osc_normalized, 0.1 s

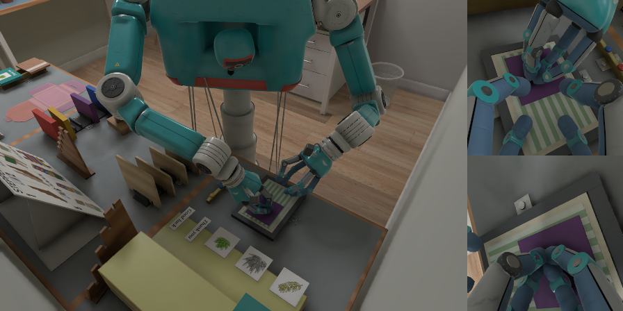R 430 147 30, -3 61 -79, -17 -78 -60, 0, tips 0 -6 124, 7 0 125, 0 5 124, -8 0 125. L 389 193 73, 39 -68 -62, -18 -71 68, 40, tips 0 27 123, 27 0 123, 0 -27 123, -26 0 123. Camera 941 171 691, -71 -15 -68, -17 98 -3

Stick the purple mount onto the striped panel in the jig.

[0.005, 0.007, 0.010, 0.000, 0.000, 0.000, 1.00, 0.000, 0.000, 0.000, 0.000, 0.000, 0.000, 0.000, 0.000, 0.000, 0.000, 0.000, 0.000, 0.002, 0.004, 0.006, 0.000, 0.000, 0.000, 0.37, 0.000, 0.000, 0.000, 0.000, 0.000, 0.000, 0.000, 0.000, 0.000, 0.000, 0.000, 0.000]
